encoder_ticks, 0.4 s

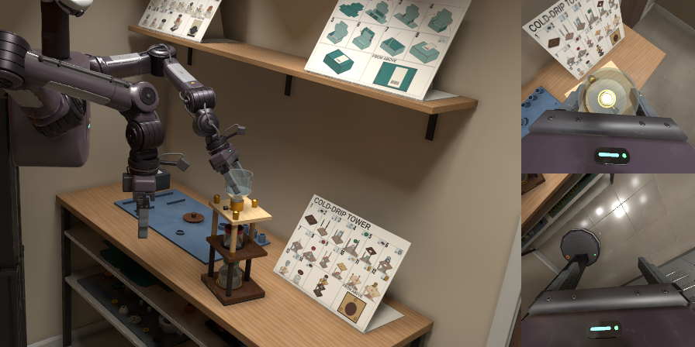R joints 30 129 -30 139 -68 25 125, 266 -396 416, 0 0 -100, 0 -100 0, 110. L joints 101 22 -107 98 -53 -20 138, 575 -19 362, 53 -25 -81, -43 -90 0, 81. Torso joints 917. Base. Camera 198 -1662 997, 24 91 -33, 97 -22 10
2392,3511,1709,3635,1278,2337,3467,110,3192,2301,834,3167,1447,1824,3615,81,917,0,0,2048

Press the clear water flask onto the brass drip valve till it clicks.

2382,3506,1719,3627,1274,2339,3466,110,3173,2294,822,3151,1464,1818,3602,71,916,0,0,2048
